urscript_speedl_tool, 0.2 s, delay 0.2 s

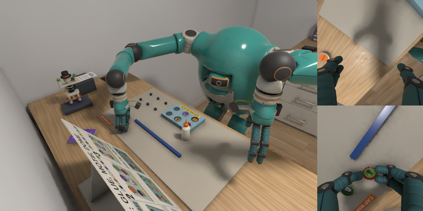R -175 552 614, 1 100 0, -12 0 -99, 23, tips 0 -23 129, 12 18 131, -12 17 130. L 260 426 391, 0 100 0, 24 0 97, 126, tips 0 73 146, 12 -71 147, -12 -71 147. Base. Camera 557, -3 59 81, 100 5 0

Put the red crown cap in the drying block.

speedl(in_tool([0.039, -0.022, -0.102, 0.00, 0.00, 0.00]), a=5) # right
rq_move(241) # right
set_thumb([0.000, 0.005, -0.002]) # right
set_index([0.000, 0.000, 0.000]) # right
set_middle([0.000, 0.000, 0.000]) # right
speedl(in_tool([0.000, 0.000, 0.000, 0.00, 0.00, 0.00]), a=5) # left
rq_move(0) # left
set_thumb([0.000, 0.000, 0.000]) # left
set_index([0.000, 0.000, 0.000]) # left
set_middle([0.000, 0.000, 0.000]) # left
set_base([0.000, 0.000, 0.00])
